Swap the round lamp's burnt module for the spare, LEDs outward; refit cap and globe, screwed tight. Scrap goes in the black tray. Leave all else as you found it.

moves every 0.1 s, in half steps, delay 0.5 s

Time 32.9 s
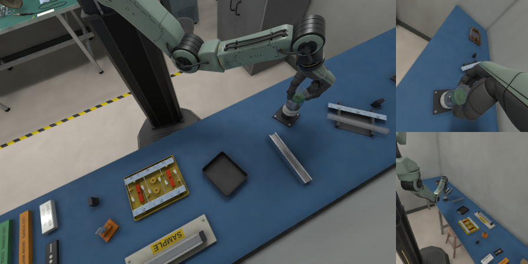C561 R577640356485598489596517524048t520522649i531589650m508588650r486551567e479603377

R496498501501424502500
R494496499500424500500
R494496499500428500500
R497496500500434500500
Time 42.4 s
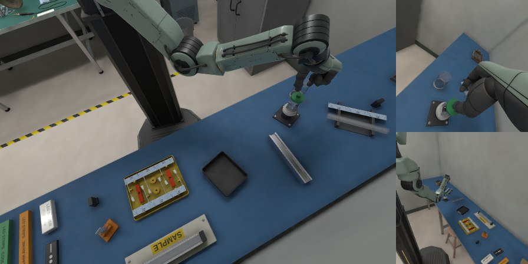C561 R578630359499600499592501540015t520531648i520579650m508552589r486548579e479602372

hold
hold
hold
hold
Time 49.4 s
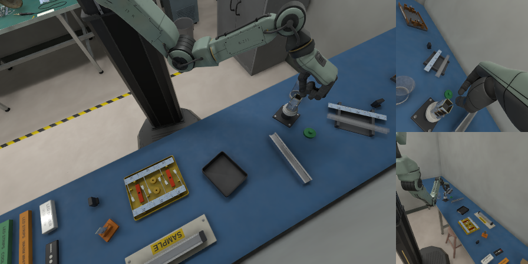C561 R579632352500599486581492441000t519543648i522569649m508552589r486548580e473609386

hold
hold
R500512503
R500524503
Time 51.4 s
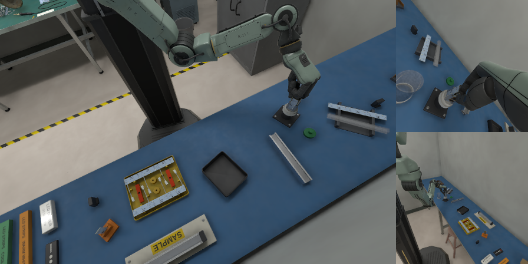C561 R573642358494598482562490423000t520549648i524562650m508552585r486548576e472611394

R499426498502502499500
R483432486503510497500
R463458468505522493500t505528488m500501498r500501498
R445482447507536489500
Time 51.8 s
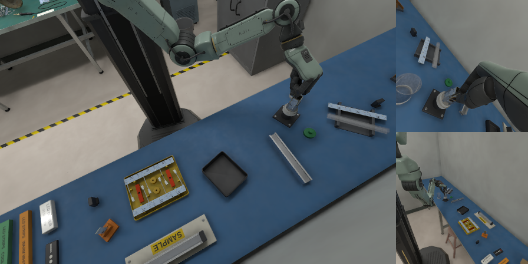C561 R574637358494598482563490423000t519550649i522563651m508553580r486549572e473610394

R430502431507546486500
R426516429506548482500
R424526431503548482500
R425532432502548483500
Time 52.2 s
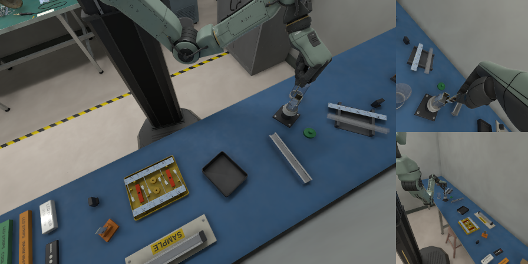C561 R571622356495599484558489419000t519550649i522563651m509553577r486550569e476608393

R428536435500548482500
R428538435499548483500
R428538435497546484500
R429538437494546484500
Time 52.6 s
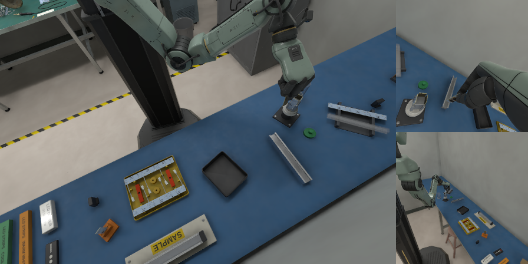C561 R557623342504599489526488404000t519550649i522563651m508554576r486551568e470612389

R430538438492546484500
R429538437490548485500
R430538438490548485500
R433538438488546486500
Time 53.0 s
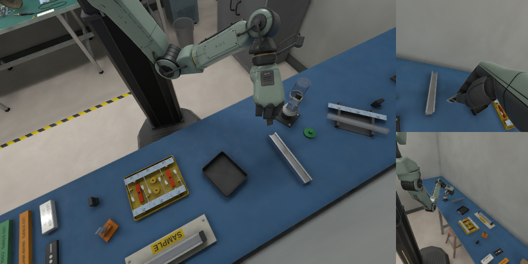C561 R541631327514598486489488401000t519550649i522563651m508554576r486551568e459617386

R433536438487546487500
R436534442485544489500
R441532448487540490500
R457524461491530495500
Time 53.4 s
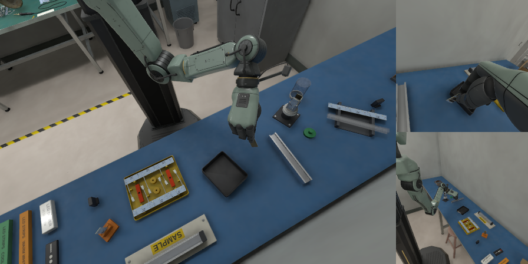C561 R526639313520595475453487413000t519550649i522563651m508554576r486551568e451621384

R473516473493520498500
R487506487496510498500
Rt506528488r500501499
hold
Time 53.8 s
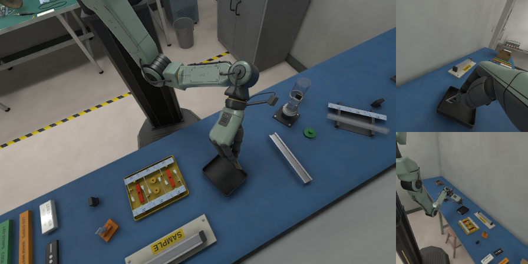C561 R511647299518590459426485435000t519550649i522563651m508554576r486551568e446622382

hold
R503520500t506525489i505473488m500501500
R504540499t505519493i504479492
R504544499498502501500t505515494i503483493
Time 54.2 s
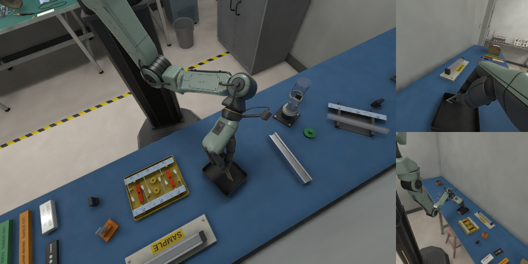C561 R506649293515587454417485446000t519550649i522563651m508554576r486551568e446622380

R504540502501502502500t504512496i502485495
R494532508508502506500t504512496i502488496
R485522513513502513500t504512496i501492497
R480522514516504516500t503511497i501493498
R482528513518504516500t503511497i501494498
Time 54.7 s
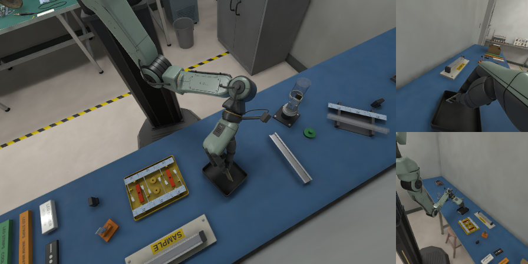C561 R506654293515587454417485446000t519550649i522564651m508554575r486552567e446622380

R486530509518504516500t503511497i501495499m500499501r500500501
R491526505514502514500t502508498i500497499
R496512501509502508500t500503499i500499499m500500501
Rt499499500i500499499m500501499r500500499
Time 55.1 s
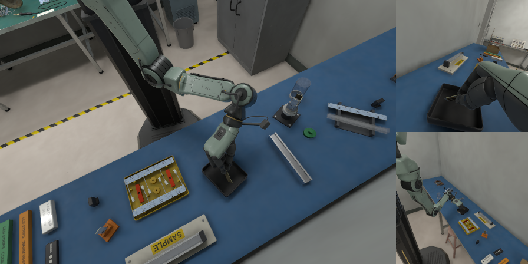C561 R505661295509590457417483446000t520547649i522561650m508554576r486552567e447622380

Rt499498500i500499500r500500499
Rt500498500
Rt500498500i500499500
Rt500496500i500502500
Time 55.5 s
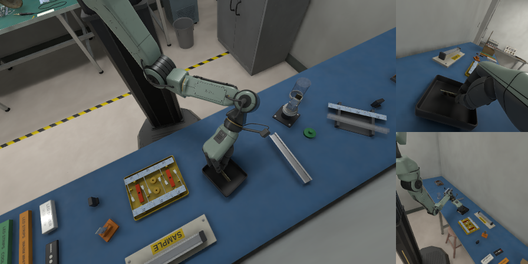C561 R501667298498595468418480446000t520547649i522563651m508554576r486552568e450620377

Rt500494499i499508500m500499504r500498504
Rt500493499i499510500m500499507r500497507
Ri499509500m500499505r500497509
Rt500499500i499505500m500499507r500498507
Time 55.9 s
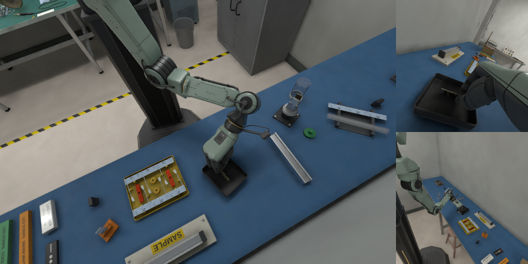C561 R501667298496595470418480447000t520545650i522564651m508555575r486552567e451620377

R500492500i500502500m499500505r500500506e498494501
R500478500t500502500m499501504e498480501
R498466501m500500503e498466501
R498460501m500500502e498460501
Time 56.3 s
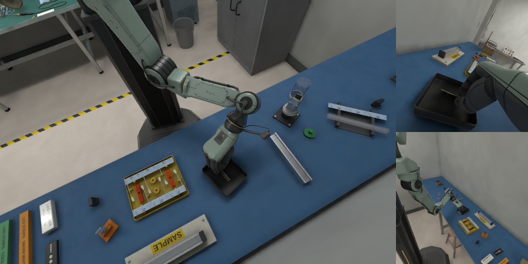C561 R501667298496595470418480447003t520539649i522569650m508554579r486550570e451620377

R500468500m500500502e498464501
R500482500m500500502e500478500
R500496500
hold
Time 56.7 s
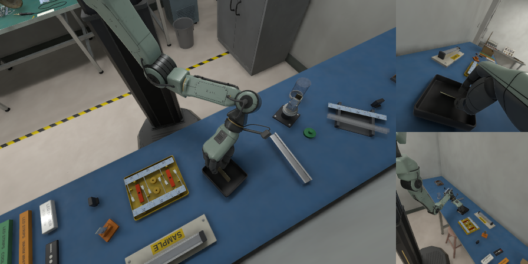C561 R501665298496595470418480446006t520538649i521574650m508553586r486549579e451618377

Rm500499501
hold
R500498500
R500484500
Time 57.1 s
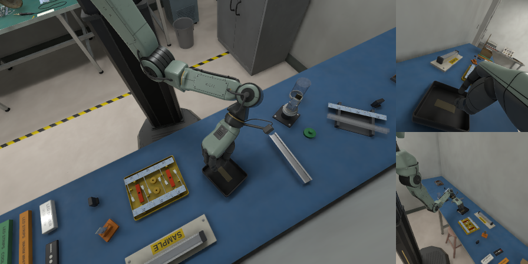C561 R501658298496595470418480447006t520539649i521574650m508553588r486549579e451611377

R500466500
R492448494499502498500
R480436483497508497500
R457452463496518495500
R431482443494528492500
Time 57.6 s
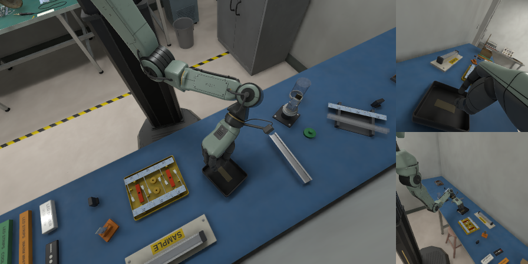C561 R501658298496595470418480447005t520539649i521574650m508552590r486549579e451611377

R415500433494536489500
R412502432494538489500
R414502437494536492500
R415502441495536494500
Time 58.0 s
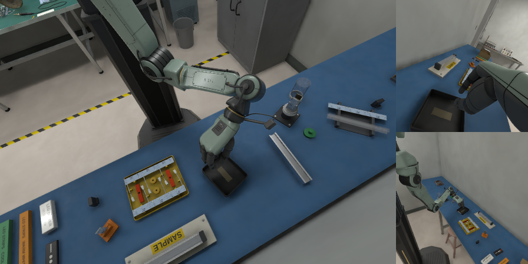C561 R499648296497595469416481449005t519539649i521574650m508552590r486549579e450611376

R411502444496536493500
R410502445499536493500
R410502448501536494500
R411500449501534494500
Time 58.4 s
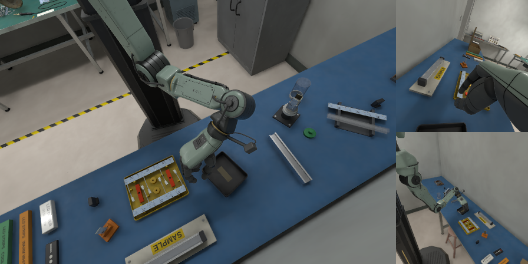C561 R482645282496594466405486472005t519539649i521574650m508552590r486549579e447610369

R411500452501534494500
R409500456502536496500
R409502459505536496500
R407502460507536496500
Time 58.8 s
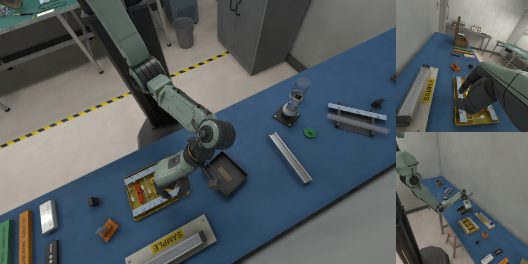C561 R462646269492594466400492499005t519539649i521574650m508552590r486549579e444608360

R406500461509534495500
R404500466509534495500
R406500469509534495500
R412500472509532495500
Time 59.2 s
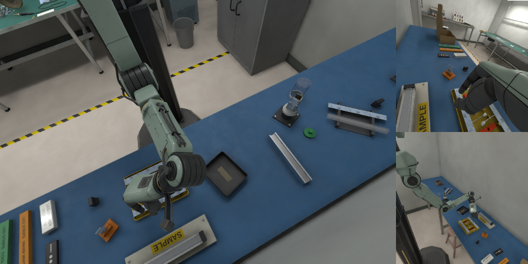C561 R442646259488595470404496526005t519539649i521574650m508552590r486549579e440603348

R429498481507526496500
R450498487506518498500
R474498493504510499500
hold
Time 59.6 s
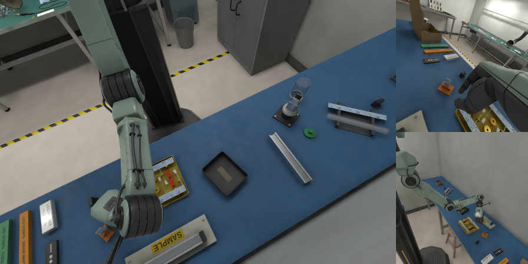C561 R420647251484597480414497551005t519539649i521574650m508552590r486549579e434594333

hold
R502514499498498501500t500501500i500499500
R502528499498496501500t500502499i500497499
R500532500t501506498i501493498m500500498r500500499
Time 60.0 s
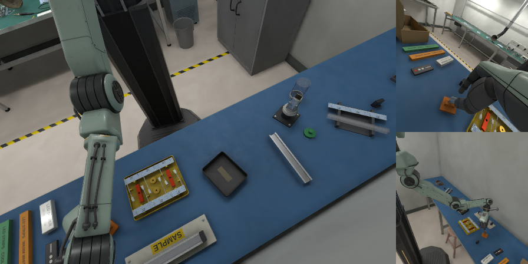C561 R404647246484598489426496567005t520539649i521574650m508552590r486549579e426583320

R500528500500498500500t500501500i500498500m500500499r500500501
R500522500t500504499i500496499m500500499r500500499
R501518502t499497501i499503501m500500501r500500501
R501512502t500501501i500499501
